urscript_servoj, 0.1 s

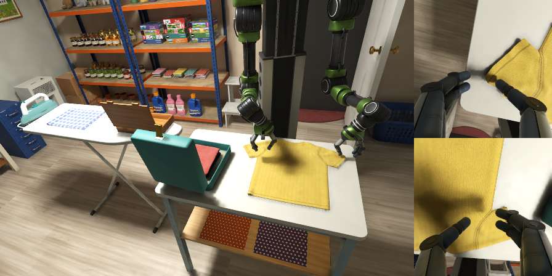R joints 10 -11 119 40 -105 100, 389 -209 75, 0 -2 -100, -14 -99 2, 44, tips 0 -31 146, 12 30 147, -12 30 147. L joints 4 0 101 39 -108 84, 445 183 33, 0 3 -100, -21 -98 -3, 44, tips 0 31 145, 12 -30 147, -12 -30 147. Torso joints 665. Base. Camera 1334 -409 846, -81 -6 -58, 2 99 -12
servoj([0.1766, -0.1929, 2.0738, 0.7048, -1.8287, 1.7413]) # right
rq_move(167) # right
set_thumb([0.000, -0.031, 0.146]) # right
set_index([0.012, 0.030, 0.147]) # right
set_middle([-0.012, 0.030, 0.147]) # right
servoj([0.0650, -0.0065, 1.7634, 0.6792, -1.8889, 1.4742]) # left
rq_move(167) # left
set_thumb([0.000, 0.031, 0.145]) # left
set_index([0.012, -0.030, 0.147]) # left
set_middle([-0.012, -0.030, 0.147]) # left
set_torso([0.665])
set_base([0.000, 0.000, 0.0000])

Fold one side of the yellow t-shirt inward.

servoj([0.1770, -0.1920, 2.0723, 0.7054, -1.8286, 1.7411]) # right
servoj([0.0157, 0.0194, 1.7339, 0.6880, -1.8833, 1.4791]) # left
set_thumb([0.000, 0.031, 0.146]) # left
set_index([0.012, -0.029, 0.147]) # left
set_base([0.001, 0.000, 0.0316])
